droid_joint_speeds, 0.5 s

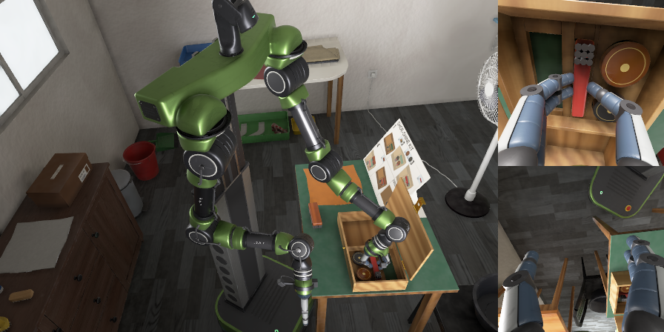R joints -15 -21 116 -39 -85 -105, 353 -219 948, 0 0 -100, -50 87 0, 126, tips 0 -75 146, 12 74 147, -12 74 147. L joints -10 21 50 23 -98 39, 513 105 831, 7 3 -100, -85 -52 -8, 17, tips 0 17 144, 12 -18 147, -12 -17 147. Torso joints 800. Base. Camera 617 -752 2151, -45 58 -67, 84 53 -11

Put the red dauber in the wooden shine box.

[0.00, 0.00, 0.00, 0.00, 0.00, 0.00, 0.00, 0.000, 0.000, 0.000, 0.000, 0.000, 0.000, 0.000, 0.000, 0.000, -0.01, -0.09, 0.27, 0.02, -0.16, 0.08, 0.82, 0.000, 0.008, 0.000, 0.000, -0.008, 0.001, 0.000, -0.008, 0.001, 0.000, 0.000, 0.000, 0.000]
